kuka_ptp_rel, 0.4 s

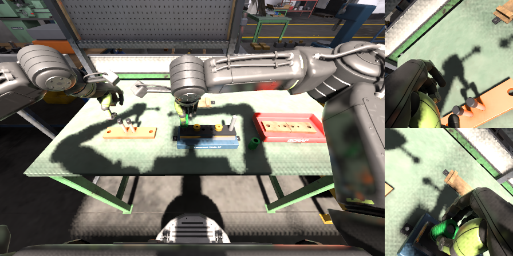R joints 108 15 -90 111 71 -88 91, 431 35 123, -1 0 -100, 100 9 -1, 23, tips 16 28 124, 21 65 125, 4 66 125, -12 61 122, -27 64 109. L joints 97 67 -77 121 72 -84 55, 459 269 131, 0 0 -100, -100 -2 0, 31, tips 16 -16 107, 16 -79 108, 6 -43 74, -10 -41 66, -22 -39 60. Torso joints 320. Base. Head 0 48. Camera 101 2 437, 67 0 -74, 0 -100 0

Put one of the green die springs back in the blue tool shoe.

R: PTP_REL {A1 -1.10, A2 -0.07, A3 -2.28, A4 0.90, A5 -2.03, A6 1.52, A7 1.63}
R: GRIP(8.0)
L: PTP_REL {A1 -0.04, A2 0.06, A3 -0.02, A4 0.09, A5 -0.05, A6 0.05, A7 0.05}
